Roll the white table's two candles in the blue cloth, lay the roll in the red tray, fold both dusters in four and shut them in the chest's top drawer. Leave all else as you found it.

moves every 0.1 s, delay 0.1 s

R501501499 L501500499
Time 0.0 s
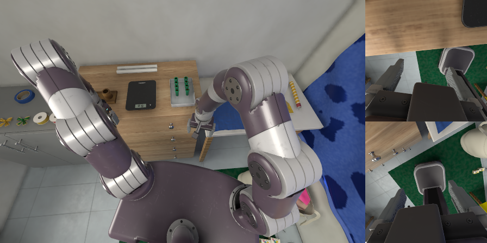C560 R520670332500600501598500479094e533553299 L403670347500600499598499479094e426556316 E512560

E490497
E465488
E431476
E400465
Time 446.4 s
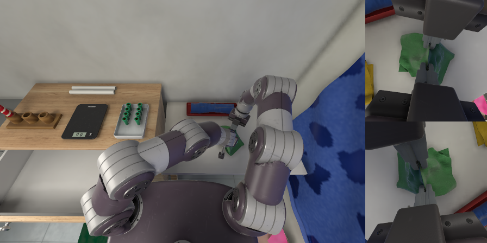C555 R569684363490599487417499556003e563576326 L561683350531584545583500444004e502587295 E500555

R499474499 L499475499
R499475500 L498475499499501501500
R498478498499502500500 L497477499499502501500
R497478497499505500500 L495479499499505501500
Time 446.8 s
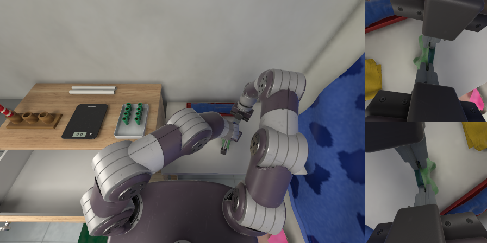C555 R569671363490599487417499556003e562567321 L561671350530585544582500443004e501574295 E500555

R494480495500510500500 L490481498499510501500
R492482493500513500500 L487483497499513501500
R492486493500512500500 L487486497499512501500
R492489494500511500500 L488490498499511501500
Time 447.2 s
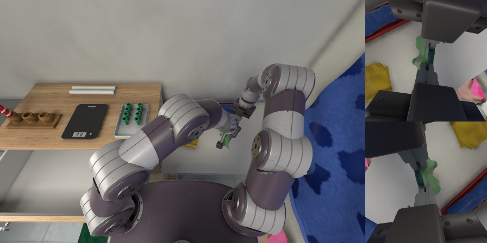C555 R567663361488599488427500568003e560561317 L557662349535586538573500432004e498563297 E500555

R493491494500510500500 L489492498499510501500
R491491493500510500500 L488491498500510501500
R488488492500512500500 L484488497500512500500
R484485490500513500500 L481485496500514500500
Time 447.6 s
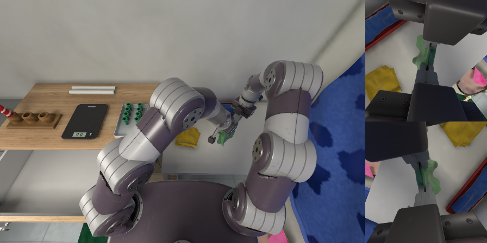C555 R563658358487599490438499579003e558556312 L551658348539587531562500422004e492557298 E500555

R479484489499514500500 L476483496501515499500e474489496
R475483488499516500500e494491492 L471483495501516499500e471488495
R472483487500517500500e487480483 L468484495501517499500
R469484487500516500500e486481482 L466485494501516499500
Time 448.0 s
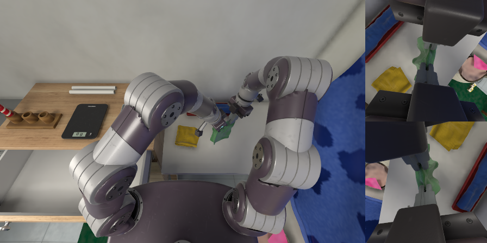C555 R555651354485599493457500590003e553548306 L541650347546586523543500410004e481552295 E500555

R469486486500514501500e486485482 L466487493500515499500
R470488486500512501500e487488482 L468489492500513499500
R471489487500511500500e487489483 L469491492500512500500
R472491487500510500500e488490484 L470492491500511500500
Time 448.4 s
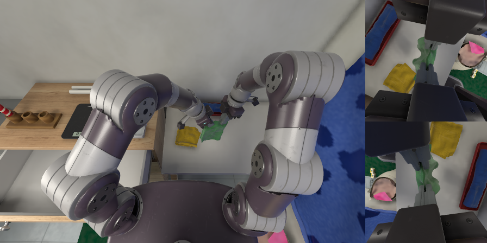C555 R542645349483599497476499597003e548542298 L528644345552584513524500403004e470549292 E500555

R473492486500509500500e490492485 L471494490500510500500
R474493486500509501500e490493485 L473494490500509500500
R475494486500508501500e491494486 L474495490500508501500
R475495487499506500500e492495487 L474496490500507501500
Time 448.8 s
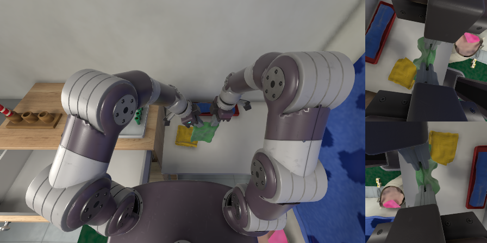C555 R532641344483599499488499599003e544539293 L518641342554584507512501401004e465547290 E500555

R475496487499506500500 L474497489499506501500
R477497488500505501500 L476497490499505500500
R484498491500503501500 L484499492500504500500
L493501496500502501500
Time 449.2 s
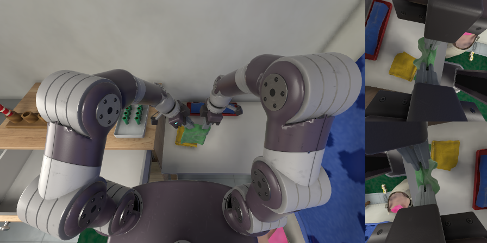C555 R521639338483599500498499600003e541537287 L507638338555583502503500400004e460544287 E500555

R500501499500501500500 L499501499
hold
hold
hold
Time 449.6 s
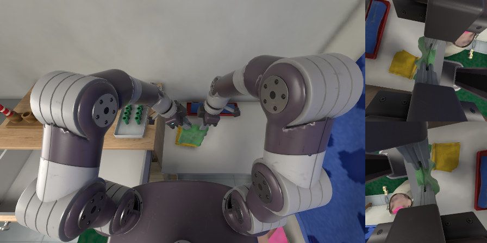C555 R520639338483598500499500600003e540537287 L506638337554584501502500400004e459544287 E500555

hold
hold
hold
hold
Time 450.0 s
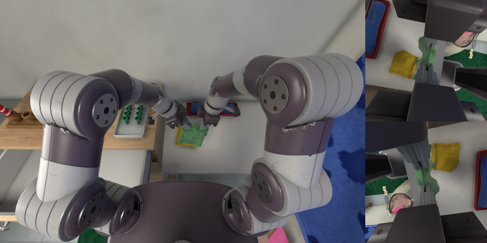C555 R520639338483599500499500600003e541537287 L506638337554584501502500400004e460544287 E500555

hold
hold
hold
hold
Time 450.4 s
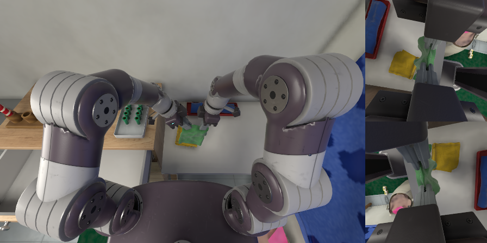C555 R520639338483599500499500600003e541537287 L506638337554584501502500400004e460544287 E500555

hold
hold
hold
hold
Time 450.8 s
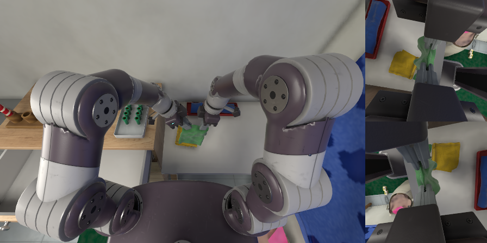C555 R520639338483599500499500600003e541537287 L506638337554584501502500400004e460544287 E500555

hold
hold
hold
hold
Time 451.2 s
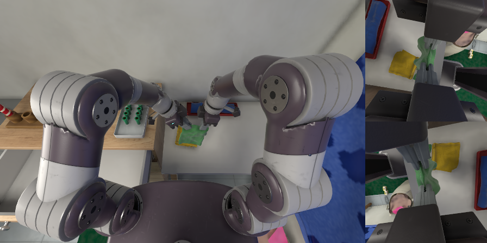C555 R520639338483599500499500600003e541537287 L506638337554584501502500400004e460544287 E500555

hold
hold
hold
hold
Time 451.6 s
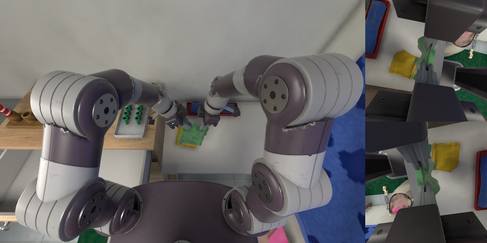C555 R520639338483599500499500600003e541537287 L506638337554584501502500400004e460544287 E500555

B499501500
B491504500
R499500498 B477510500
B463516500
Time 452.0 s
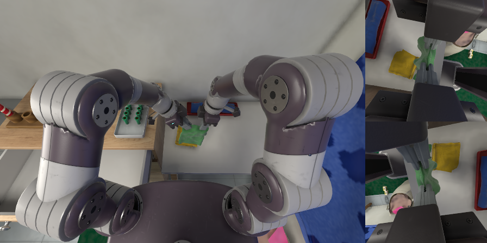C555 R520639337483598500499500600003e539537283 L506638336554584501502500400004e458544283 E500555

B454521500
B450522500
B450522499
B458519499
